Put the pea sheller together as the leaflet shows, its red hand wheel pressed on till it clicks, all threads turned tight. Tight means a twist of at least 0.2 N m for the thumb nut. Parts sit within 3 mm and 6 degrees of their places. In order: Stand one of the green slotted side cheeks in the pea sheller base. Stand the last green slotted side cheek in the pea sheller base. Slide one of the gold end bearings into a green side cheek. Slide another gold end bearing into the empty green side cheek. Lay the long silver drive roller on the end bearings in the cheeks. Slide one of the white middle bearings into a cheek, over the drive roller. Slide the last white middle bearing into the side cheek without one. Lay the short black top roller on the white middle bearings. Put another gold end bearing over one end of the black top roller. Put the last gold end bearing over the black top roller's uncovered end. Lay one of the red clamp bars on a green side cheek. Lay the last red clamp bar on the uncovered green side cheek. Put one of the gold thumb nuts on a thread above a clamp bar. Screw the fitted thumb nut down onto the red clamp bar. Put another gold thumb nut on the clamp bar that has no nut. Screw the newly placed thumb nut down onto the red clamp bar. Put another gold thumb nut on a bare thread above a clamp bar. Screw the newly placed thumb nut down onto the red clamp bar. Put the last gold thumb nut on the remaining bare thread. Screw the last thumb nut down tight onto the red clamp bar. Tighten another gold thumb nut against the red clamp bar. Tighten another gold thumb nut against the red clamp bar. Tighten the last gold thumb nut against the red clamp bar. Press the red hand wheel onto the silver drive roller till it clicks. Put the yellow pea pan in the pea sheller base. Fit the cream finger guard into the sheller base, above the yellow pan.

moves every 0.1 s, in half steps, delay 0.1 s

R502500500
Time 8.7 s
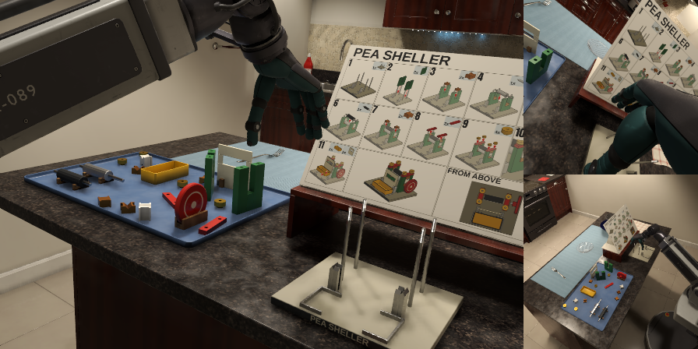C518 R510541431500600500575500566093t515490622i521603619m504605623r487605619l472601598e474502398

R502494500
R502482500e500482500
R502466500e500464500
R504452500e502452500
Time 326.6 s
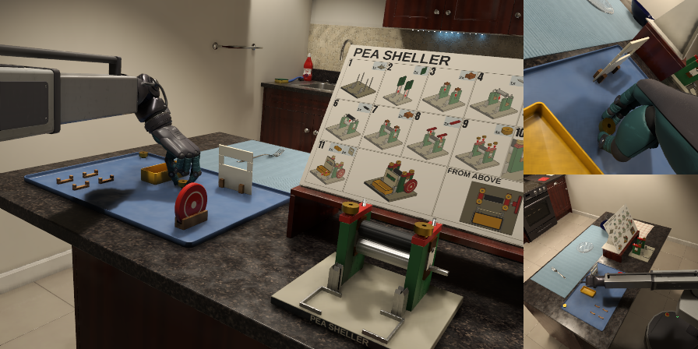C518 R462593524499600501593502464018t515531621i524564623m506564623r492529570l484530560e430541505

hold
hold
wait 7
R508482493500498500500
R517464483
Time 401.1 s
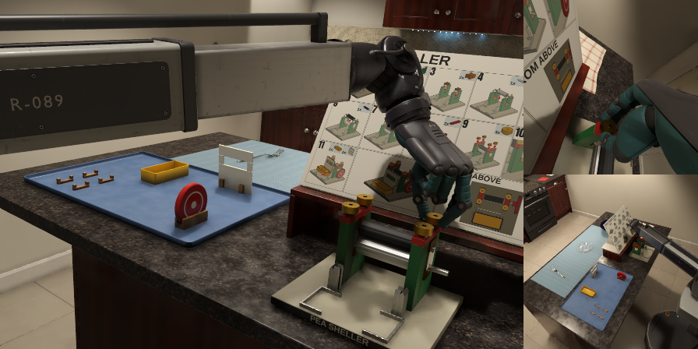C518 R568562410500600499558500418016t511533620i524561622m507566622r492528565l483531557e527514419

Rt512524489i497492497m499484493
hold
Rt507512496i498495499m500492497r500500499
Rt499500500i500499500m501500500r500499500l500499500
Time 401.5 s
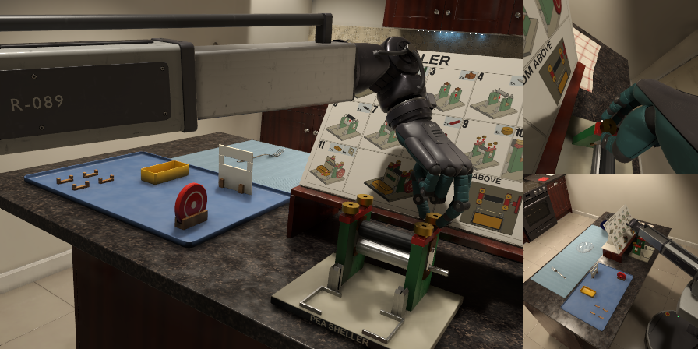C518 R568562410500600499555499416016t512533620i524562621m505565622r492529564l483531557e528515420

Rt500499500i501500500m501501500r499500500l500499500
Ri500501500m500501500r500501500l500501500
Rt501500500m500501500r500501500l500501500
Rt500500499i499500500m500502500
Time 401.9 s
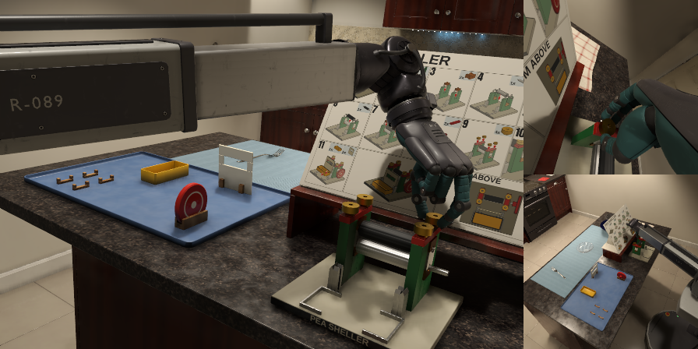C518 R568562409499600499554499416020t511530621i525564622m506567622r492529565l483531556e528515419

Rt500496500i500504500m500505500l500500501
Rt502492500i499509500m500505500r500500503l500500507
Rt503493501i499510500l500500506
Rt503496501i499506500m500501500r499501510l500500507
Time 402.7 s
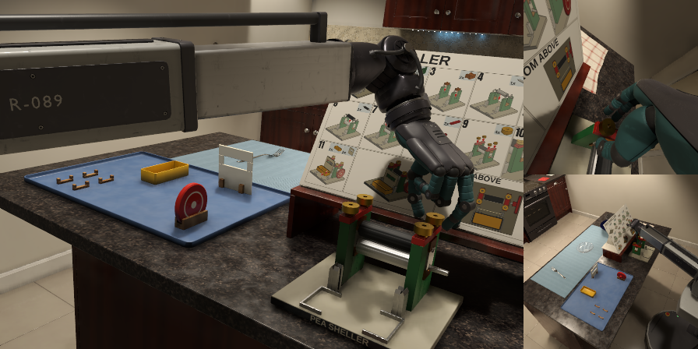C518 R568562409499600499569500427035t514523622i524573623m506572622r491530576l483531567e524514416

R500500500502404500500l500501502
R500500498502402500500
R502498498502402500500
R502498498504404500500l500501502
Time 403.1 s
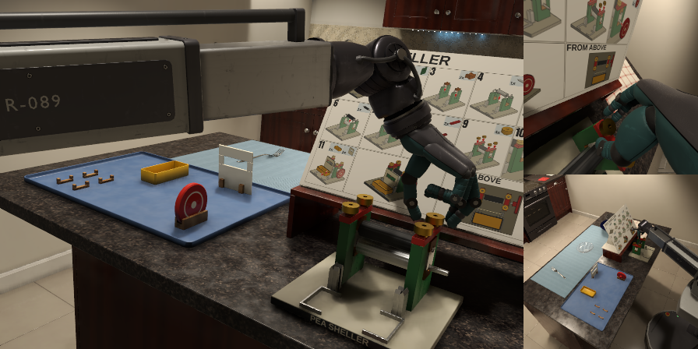C518 R567562410498600498599501487035t514523622i524572623m506572622r491531578l482531569e517515400

R502500498504426500500
R502500498502462498500l500501501
hold
hold
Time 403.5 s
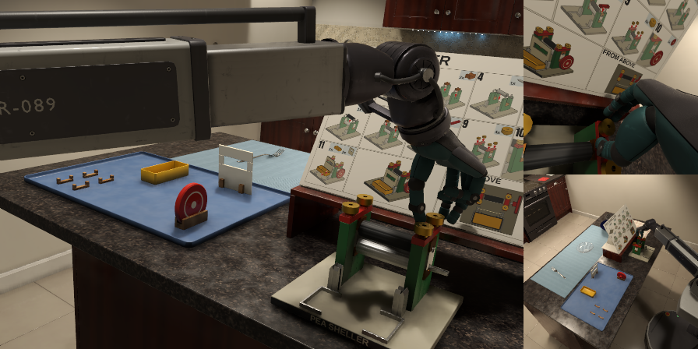C518 R567562409499600499593501537035t514523622i524572623m506572622r491531578l482532570e520514388

hold
hold
Rt501501501i500496500
Rt501505501i500493500m500496501
Rt500508500i500493500m500493501
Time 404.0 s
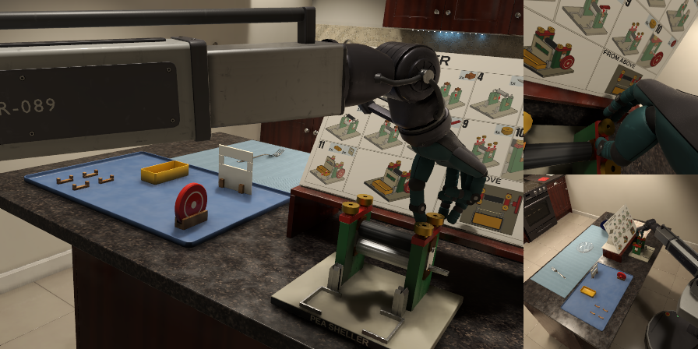C518 R567562409500600499593501537033t515523622i524570623m506572622r491531578l482532570e520515388

Rt500510499i500493499m500490500
Rt500505500i500494499m500495500
Rt500499500m500495500
Rt501510496i499495499m500495498r500499498l501500499
Rt502522491i498490498m500490495r500499496l501499496
R502500500500502500500t504530486i497486496m499486493l502499496
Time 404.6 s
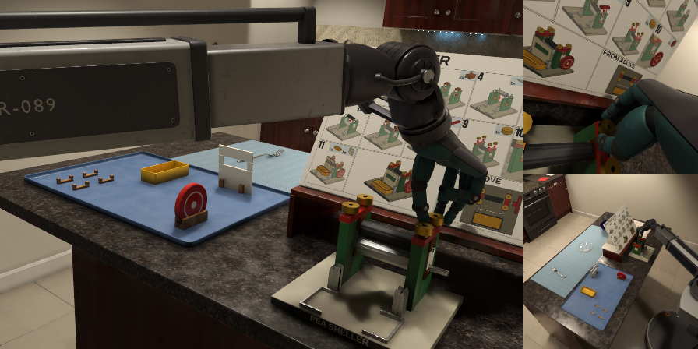C518 R568562409500600499593501537019t515529622i524563623m506564624r491531578l482532570e520515388

R502500500500514500500t503528487r500499496l502499496
R502500500500530500500t503529487i497485495m499485493r500499496l502500496
R502500500500550500500r500499496l501499496
R502500500500562500500i498486496r500499496l501499496
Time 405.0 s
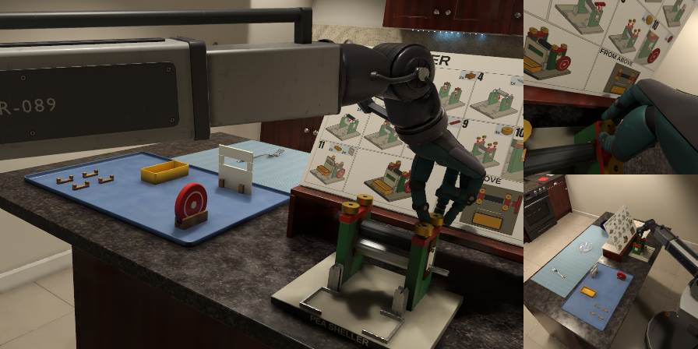C518 R567562410500600499596501528016t514531621i523561623m505563623r492530574l483531564e519515390

R502500500498568500500r500499496l500499496
R502500498498568500500
R502500498498570500500t511527488m501484493r500499496l500500498
R502500498498570500500t514527488i497489496r500499496l500501498
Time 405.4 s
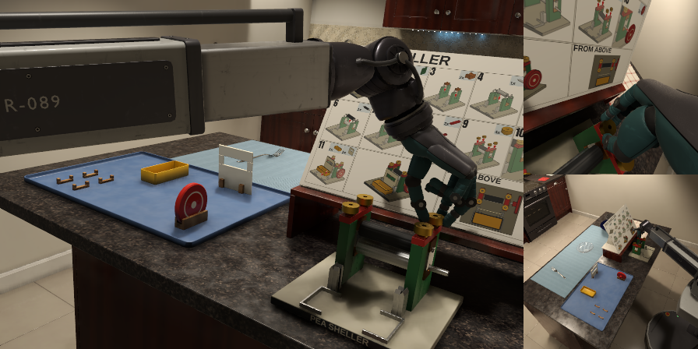C518 R567562410499600500598501482014t508533621i525559622m505564623r492529569l484530559e517515401

R500500496498570500500t516524490i497491497m500486494r500500496
R500500496500570502500t517521492i497494498m499487495
R500500496500570502500t518523491i497492498m498483493r500500497
R500500494498566502500t519527488i496490497m499480491r500500497
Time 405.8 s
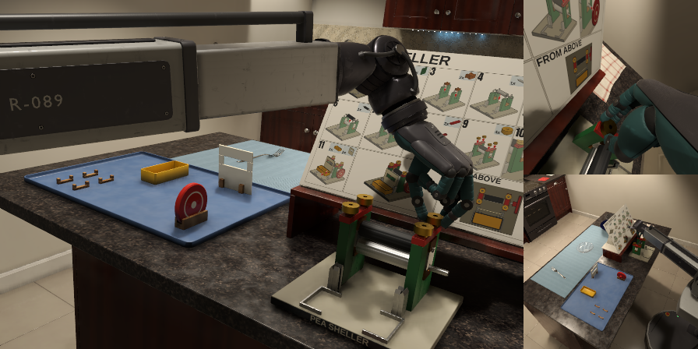C518 R568562410500600500578500438014t506533620i525558622m507566623r492528566l483531557e522515413

R500500500498544500500t519528487i496485496m499482492
Rt519527487m499488494r500501498
Rt520525489i496486496m498490495
Rt519524490i497485496m499494497
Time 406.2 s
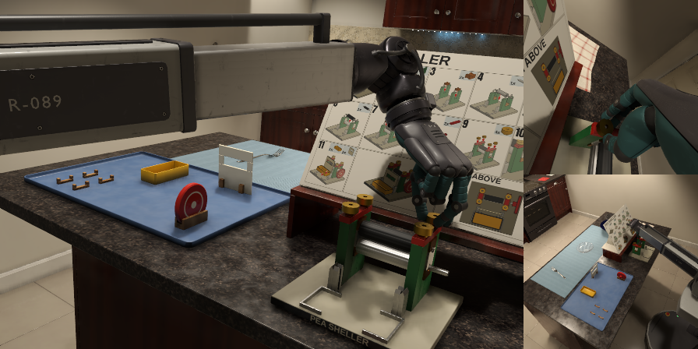C518 R567562408500600499554499416013t508533621i524562623m506559621r492528565l483531557e527515419

Rt514518494i498489497m500497499
Rt505506498i500496499m500499499r500500499
Rt499500500i501500500m500501500r500499500l501500500
Ri500501500l501500500
Rt501499500m500501500l499500500
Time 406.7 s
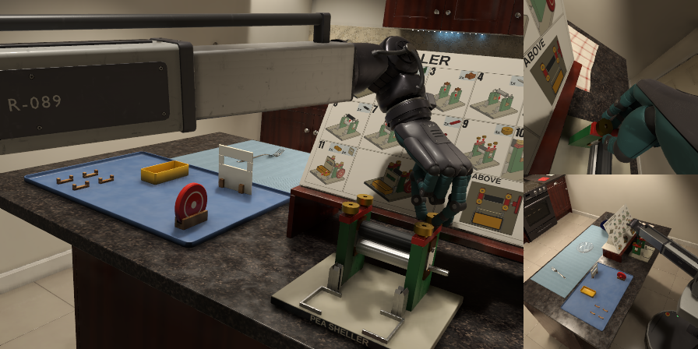C518 R567562409500600498554499416015t507532621i524563623m505559621r492529565l483531557e527515419

Rl499500500
Rt503497500i500502500m500502500r500501500
Rt505494500i500507500m501507500r500500503l500500502
Rt507490500i500511499m501514501r499502506l500500508
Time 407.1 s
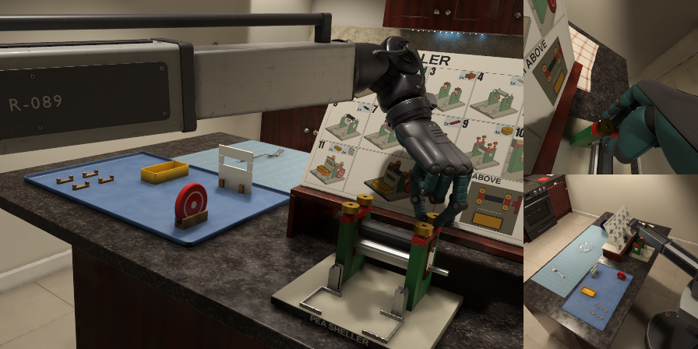C518 R567562409500600499554499416019t507529621i523565623m505562621r492528565l482531556e528515419

Rt505493501i500507500m502514501r499501509l500500510
Rt503497501i500502500m501507501r499502507l500501509
Rm500500501r500502506l500502504
Rt501501500m500497500r500501503l500502504
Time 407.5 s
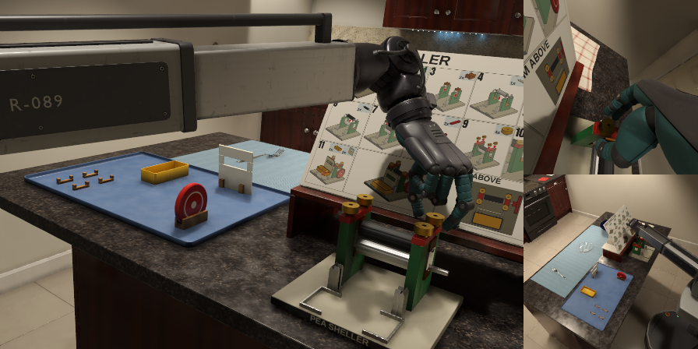C518 R567562409500600499554499416039t514521622i523574623m507576622r491530574l482531565e528515419

Rm500498500r500501502
R502500498500494502500l500500503
R502500498500466502500r500500501
R502500500502436500500
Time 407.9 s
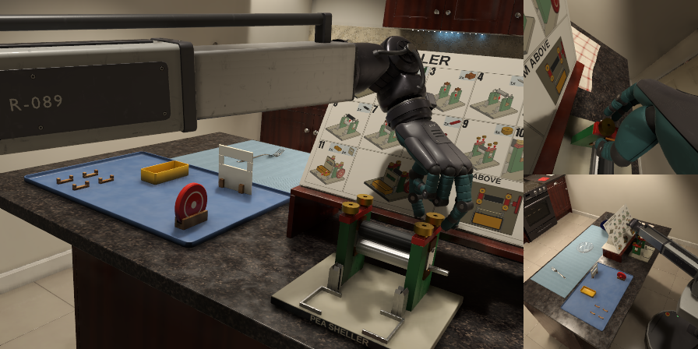C518 R567562409499600499556500417037t515522622i523573623m506573623r491531578l482533569e528515419

R500500500502418500500l500500501
R500500498502420500500
R500500498502450498500
R500500500500480498500
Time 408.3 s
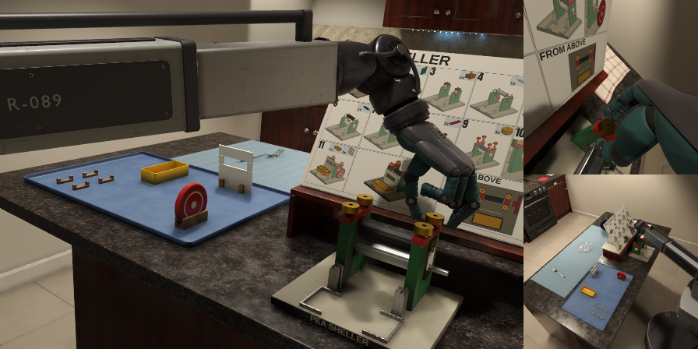C518 R568562409498600499589501455036t515522622i523573623m506573623r491531579l482532570e520514408

hold
hold
Rt500501500i500497500m500499500
Rt500505500i500494500m500495500
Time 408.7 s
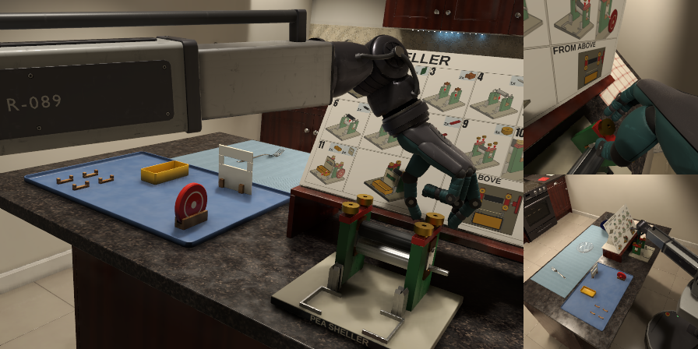C518 R567562409499600499593500463036t515522622i523573623m506573623r491531579l482532570e518515406

Ri500494500
Rt500504500i500494500m500495500
Rt500504500i500494499m500495500
Rt500504500i500493499m500495500
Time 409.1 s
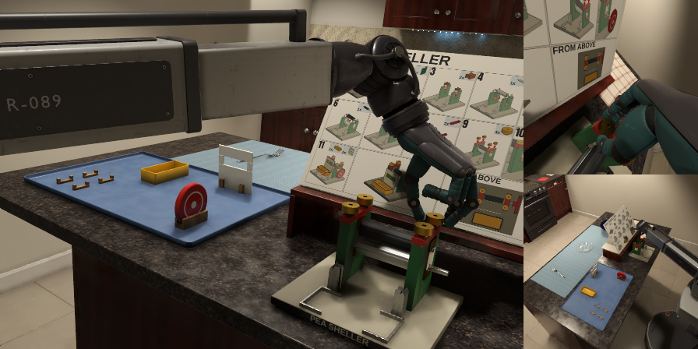C518 R567562409499600499593500463025t515527622i523566623m506568623r491531579l482532570e518515406

Rt500504500i500499500m500495500
Rt500499500m500495500
Rt501508498i499496499m500496499r500500499
Rt503526489i498486496m499488494r500499496l501499497
R500500500500502500500t505535483i498481494m499483491l502499496
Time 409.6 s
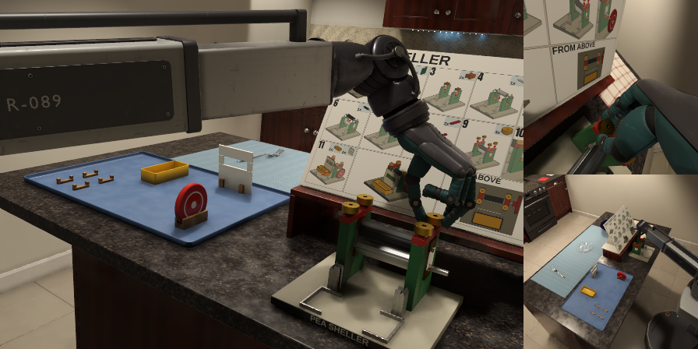C518 R568562409499600499593500463020t515528622i523564623m507564623r491531578l482532570e518515406

R500500500500516500500t505533484r500499496
R500500502500530500500i497481494r500499496l502500496
R500500504500538500500t506534483i496480494m498482492r500499496l501499496
R498500504500538500500t508538479i495478492m498479489r500499496l501499496
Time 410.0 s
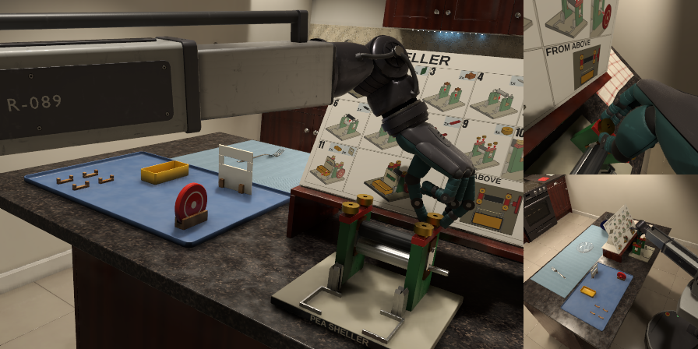C518 R567562409499600499588500453016t513531621i525562623m507563622r492530574l483531566e519515408

R498500504500540500500t511541475i495476491m498476487r500499496l501499496
R498500502500540502500t514542473i496475490m501475486r500499496l501500497
R500500502500538502500t515540474i495473489m503479488r500499496l500500497
R502500504500538500500t515539475r500499496
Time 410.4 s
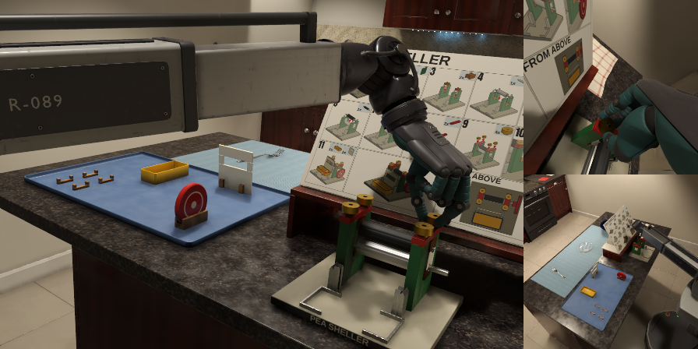C518 R567562409500600499572500430011t508535620i528561623m505561622r492529570l484530560e523515415

R502500506500540500500t517538475i494472488r500500496l500501498
R502500506498538502500
R500500504498524502500t521539475i494473489m499477487r500500497
hold
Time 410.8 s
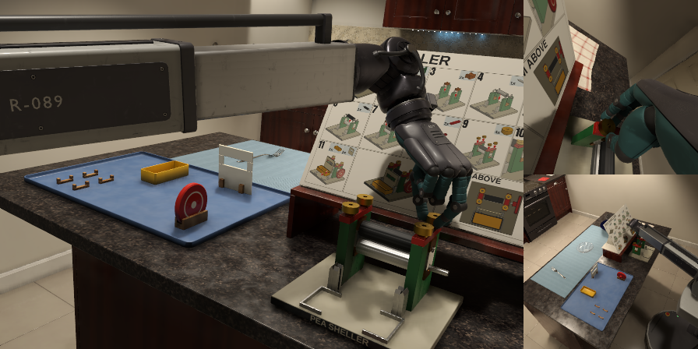C518 R568562409500600499551499414011t504536619i525561622m506562622r492528566l483531557e528515420

Rt524539474m499476486r500500497
hold
Rt519531483i494479492m499481490r500500498
Rt508511496i497493498m500493497r499500500
Rt500499500i499500500m501501500r500500501
Ri499501500m501501500
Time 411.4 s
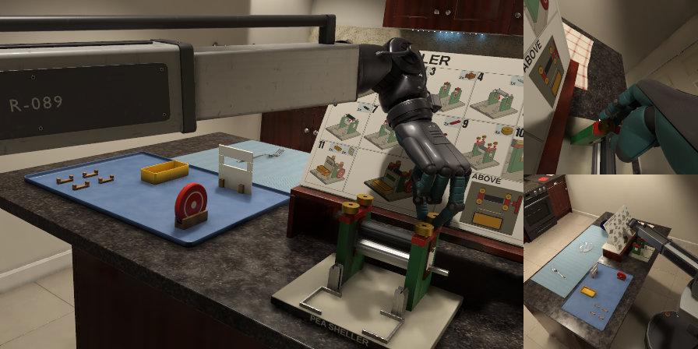C518 R567563409500600498548499412010t504536619i528560622m505562622r492528564l483531557e529515421

Rt500499500i499500500m501500500
Rt501499500i499500500m500500499
Rt501497500i499502500m500502499
Rt504492501i498506500m500506500r500500503l500500503
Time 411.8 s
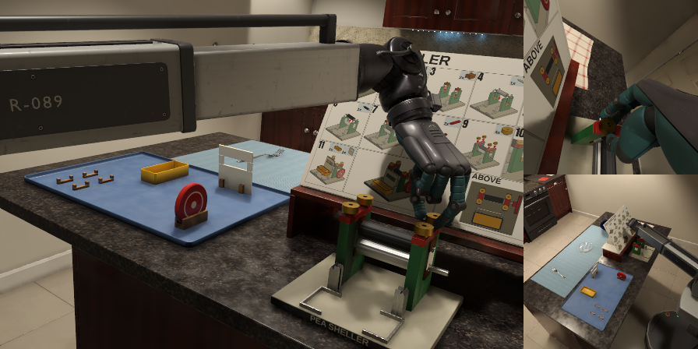C518 R567562410499600499547499412016t503534619i527564623m506566622r492528566l483531557e529515421

Rt508489502i498510499m501510500r499501506l500499506
Rt508489502i497512499m501512500l499500509
Rt507493502i498507500m500506500r500500505l499500505
Rt504497501i499501500m500501500r500501503l500501503
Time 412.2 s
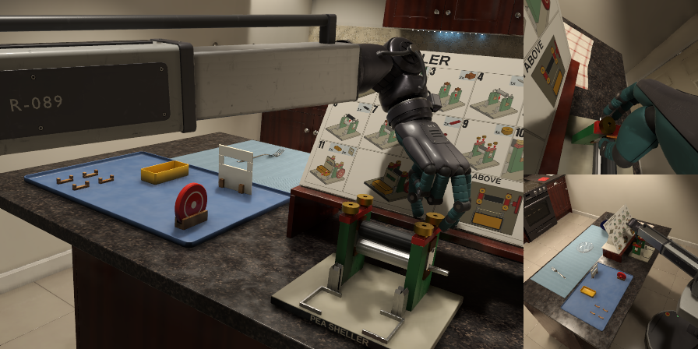C518 R567562410499600499547499412039t511523621i525575622m506577622r492529572l482530564e529515421

R502496500i500498501m500497501r500501503l500501502
R502482500502498500500t501500500r499502504l500502506
R500470498502492500500m500498500
R495474492500480500500t501500500l500501504
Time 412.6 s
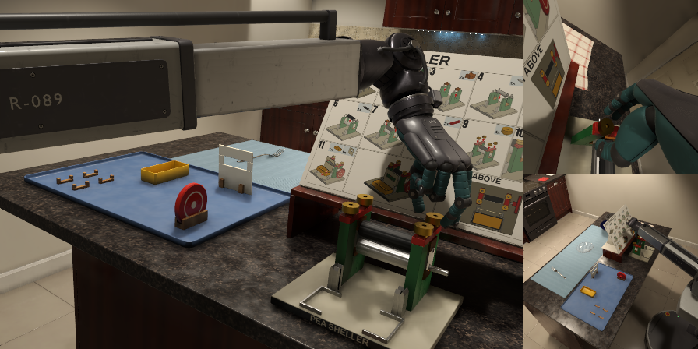C518 R567560410499600500548500412039t514521622i524574623m506575623r491531577l482532568e529513421

R493486489500468500500m500499500
R491494487500462500500
R493498487500460498500
R493500487502462498500
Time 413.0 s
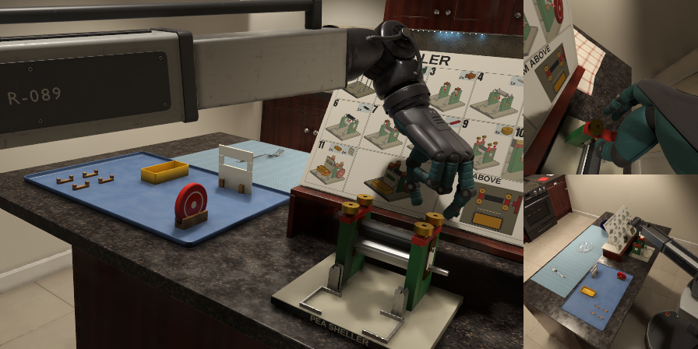C518 R566557408499600499567500426039t515521622i524574623m506574623r491531578l482532570e524510416

R493502487502462500500
R491500487502462500500
R491500487500462500500
R493500487500462498500
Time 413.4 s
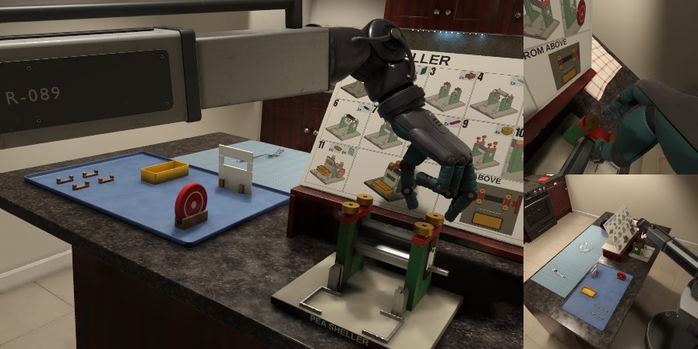C518 R564557405500600500585500447038t515521622i524574623m506574623r491531578l482532570e517510407

R493502487502462498500
R491500487502462500500
R493500487502462500500
R493500487502462500500
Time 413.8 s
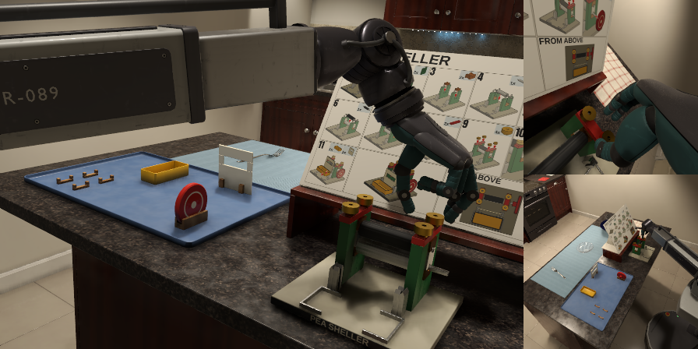C518 R562557402500600500596500472038t515521622i524574623m506574623r491531578l482532570e512511397

R493502487500462500500
R493504489500462500500
R495510490502466500500
R497522492502478500500
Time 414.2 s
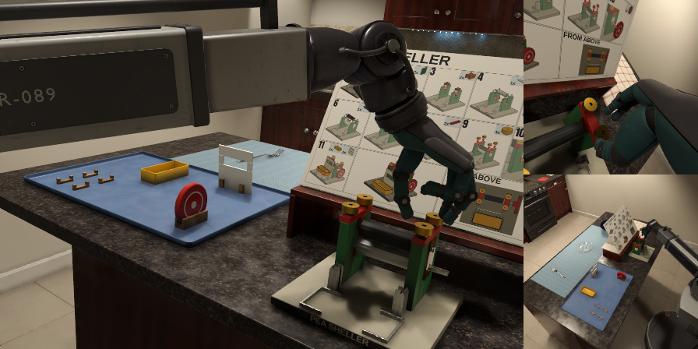C518 R560558399500600500600500500038t515521622i524574623m506574623r491531578l482532570e510511388

R498530496
R500522500500498500500
hold
hold
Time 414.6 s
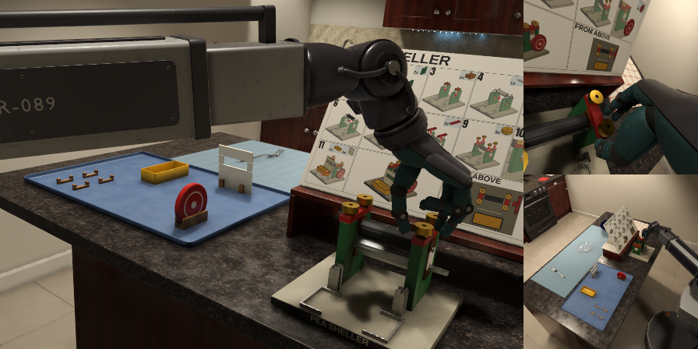C518 R560562399500600501600500507038t515521622i524574623m506574623r491531578l482532570e509515385

hold
Rt500503501i500494500m500496500
Rt500506501i500490500m500492500
Rt500509500m500490500
Rt500511499i499492499m500494499
Rt500505499i500494499m500494499
